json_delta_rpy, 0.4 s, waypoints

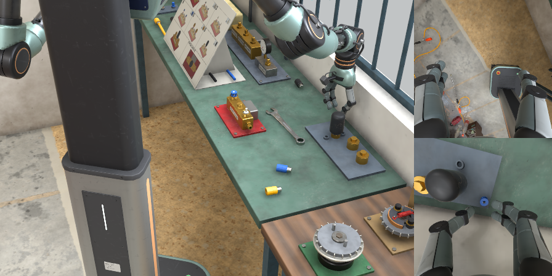R 399 -551 72, 0 0 -100, 68 74 0, 30, tips 0 -24 146, 12 23 147, -12 23 147. L 332 269 195, 25 8 -97, -1 -100 -8, 126, tips 0 75 145, 12 -74 147, -12 -74 147. Base. Camera -1138 -524 1043, 78 20 -59, 24 -97 -1

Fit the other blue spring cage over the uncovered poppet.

{"right": {"position": {"x": -0.6, "y": 1.3, "z": -44.3}, "rotation": {"roll": 0.0, "pitch": 0.0, "yaw": -0.1}, "thumb": {"thumb_x": 0.0, "thumb_y": -0.1, "thumb_z": 0.0}, "index": {"index_x": 0.0, "index_y": 0.1, "index_z": -0.1}, "middle": {"middle_x": 0.0, "middle_y": 0.1, "middle_z": 0.0}}, "left": {"position": {"x": 0.4, "y": 0.1, "z": -0.1}}, "base": {"forward": 0.1, "left": 0.1, "turn_left": 0.0}}
